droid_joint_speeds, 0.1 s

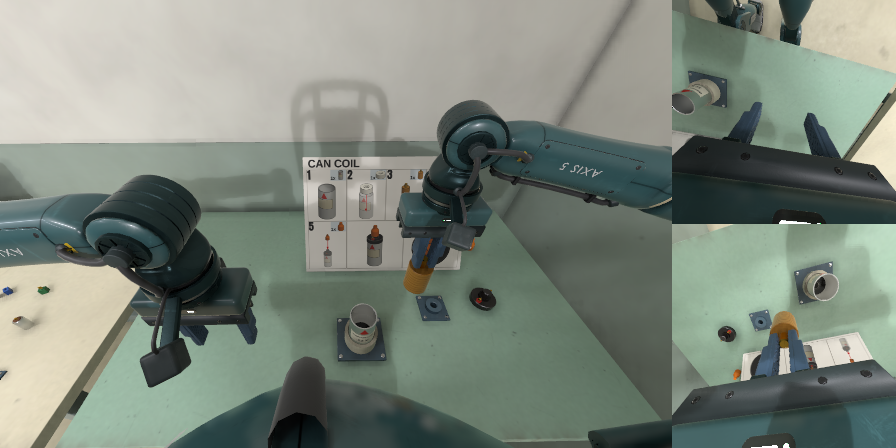R joints 90 52 -79 125 -84 99 -102, 361 -183 1029, 0 0 -100, 9 100 0, 13. L joints 88 43 -81 139 -85 96 -89, 280 129 1002, 0 0 -100, 8 100 0, 60. Torso joints 408. Base. Camera 113 -9 1343, 74 -8 -67, -10 -99 0

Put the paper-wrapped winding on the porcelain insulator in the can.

[-0.04, -0.44, -0.05, 0.05, -0.06, -0.06, 0.48, 0.92, -0.02, 0.00, -0.02, 0.00, -0.03, -0.01, 0.00, 0.46, 0.009, 0.000, 0.000, 0.00]
